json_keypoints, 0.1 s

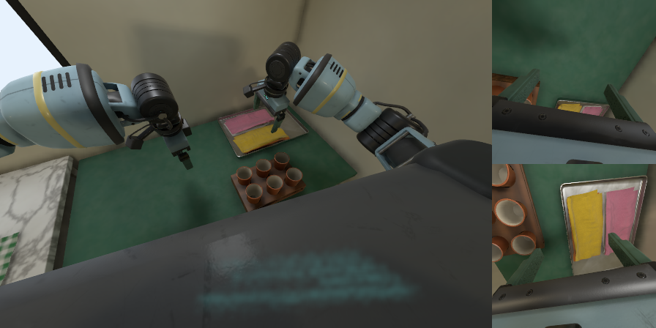R 562 -231 217, 22 6 -97, 94 25 22, 110. L 490 75 218, 22 5 -97, 94 24 23, 110. Base. Camera 114 -21 608, 56 -17 -81, -29 -96 0
{"right": {"points": [536.5, -237.6, 334.3, 501.1, -247.1, 202.9, 623.6, -214.5, 231.8]}, "left": {"points": [463.7, 68.8, 334.6, 551.8, 90.4, 232.7, 429.1, 59.5, 202.9]}, "base": [0.0, 0.0, 0.000]}

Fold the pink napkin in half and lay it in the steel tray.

{"right": {"points": [528.5, -247.6, 356.4, 492.9, -257.1, 225.0, 615.4, -224.6, 253.7]}, "left": {"points": [449.1, 94.0, 355.7, 536.7, 115.9, 253.4, 413.9, 85.0, 224.2]}, "base": [0.3, -0.1, 0.000]}
